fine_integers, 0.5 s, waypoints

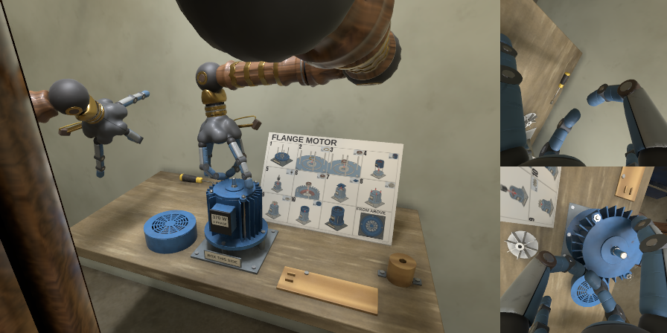R 583 60 193, -11 -16 -98, -85 52 1, 4, tips 0 -11 164, 116 0 177, 4 12 164, -116 0 177. L 581 410 289, 78 26 -57, -6 94 34, 24, tips 0 22 163, 144 0 160, 0 -22 163, -146 0 157. Base. Camera -138 -316 569, 85 35 -39, 37 -93 -2
58298,6009,19261,14502,-25815,1246,390,0,-1126,16373,11605,2,17680,404,1224,16391,-11637,5,17659,58143,40985,28917,1176,22108,4284,2428,0,2182,16304,14354,1,15982,-17,-2207,16283,-14596,-13,15741,0,0,0

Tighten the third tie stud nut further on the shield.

58298,6009,19261,14345,-25859,1309,0,0,1315,13980,11505,2,17680,-181,-2379,12592,-11537,5,17659,58108,40912,28992,1234,22165,4309,2457,0,2176,16306,14638,1,15703,-58,-2241,16281,-14606,-14,15738,4,-5,-1
